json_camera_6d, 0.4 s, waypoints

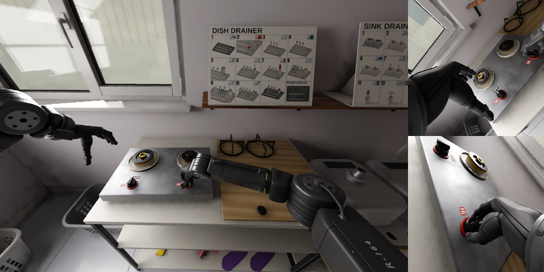R -74 204 609, -1 82 57, -61 -46 64, 31, tips 13 17 104, 20 61 106, 6 61 105, -9 35 48, -18 34 44. L -326 49 435, 0 83 56, -23 54 -81, 81, tips 13 10 103, 18 -89 104, 3 -90 105, -11 -90 102, -24 -88 86. Base. Camera 1371, 0 -83 -56
{"right": {"position": [-0.074, 0.204, 0.609], "rotation": [-0.790, 0.344, -0.508, -0.613, -0.458, 0.644], "gripper": 0.031, "thumb": [0.013, 0.017, 0.104], "index": [0.020, 0.061, 0.106], "middle": [0.006, 0.061, 0.105], "ring": [-0.009, 0.035, 0.048], "little": [-0.018, 0.034, 0.044]}, "left": {"position": [-0.326, 0.049, 0.435], "rotation": [0.972, 0.130, -0.194, -0.234, 0.545, -0.805], "gripper": 0.081, "thumb": [0.013, 0.010, 0.103], "index": [0.018, -0.089, 0.104], "middle": [0.003, -0.090, 0.105], "ring": [-0.011, -0.090, 0.102], "little": [-0.024, -0.088, 0.086]}, "base": [0.000, 0.000, 0.000]}

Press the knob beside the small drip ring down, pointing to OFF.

{"right": {"position": [-0.073, 0.203, 0.607], "rotation": [-0.790, 0.344, -0.508, -0.613, -0.457, 0.644], "gripper": 0.038, "thumb": [0.013, 0.013, 0.105], "index": [0.020, 0.065, 0.106], "middle": [0.006, 0.065, 0.106], "ring": [-0.009, 0.035, 0.047], "little": [-0.018, 0.035, 0.043]}, "left": {"position": [-0.325, 0.049, 0.434], "rotation": [0.972, 0.131, -0.194, -0.234, 0.545, -0.805], "gripper": 0.081, "thumb": [0.013, 0.010, 0.103], "index": [0.018, -0.089, 0.104], "middle": [0.003, -0.090, 0.105], "ring": [-0.011, -0.090, 0.102], "little": [-0.024, -0.088, 0.086]}, "base": [0.000, 0.000, 0.000]}
